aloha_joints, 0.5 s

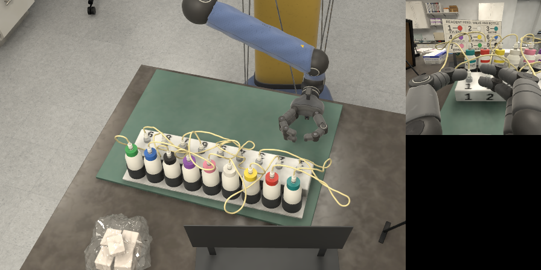R joints 82 10 -111 89 -68 -96 -86, 962 37 135, 98 -19 -4, -19 -98 -7, 22, tips 0 -23 159, 15 22 160, -15 21 160. Torso joints 785. Base. Camera 2119 -40 1548, -63 -13 -77, -10 99 -8
[1.426, 0.171, -1.935, 1.551, -1.180, -1.676, -1.503, 0.15, 0.000, -0.023, 0.159, 0.015, 0.022, 0.160, -0.015, 0.021, 0.160, 0.785, 0.000, 0.000, 0.000]

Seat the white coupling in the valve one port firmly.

[1.512, 0.027, -2.192, 1.357, -1.071, -1.507, -1.391, 0.15, 0.000, -0.024, 0.159, 0.015, 0.022, 0.160, -0.015, 0.021, 0.160, 0.785, 0.000, 0.000, -0.001]
